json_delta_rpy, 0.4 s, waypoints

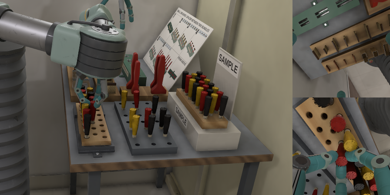R 399 -138 101, 0 0 -100, -42 91 0, 13, tips 0 -14 145, 14 7 145, -12 7 145. L 564 268 249, 0 0 -100, 0 -100 0, 142, tips 0 82 147, 71 -41 147, -71 -41 147. Base. Camera 188 -1100 557, 33 85 -40, 94 -32 10

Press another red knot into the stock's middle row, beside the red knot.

{"right": {"position": {"x": 0.0, "y": 0.1, "z": -1.4}, "rotation": {"roll": -0.1, "pitch": 0.2, "yaw": 0.0}, "grip": 0.06, "thumb": {"thumb_x": 0.0, "thumb_y": -0.4, "thumb_z": 0.2}, "index": {"index_x": 0.0, "index_y": 0.6, "index_z": 0.0}, "middle": {"middle_x": -0.1, "middle_y": 0.0, "middle_z": -0.1}}, "left": {"position": {"x": 0.9, "y": -0.2, "z": -0.5}, "rotation": {"roll": 0.0, "pitch": 0.1, "yaw": 0.0}}, "base": {"forward": 0.0, "left": 0.2, "turn_left": 0.0}}
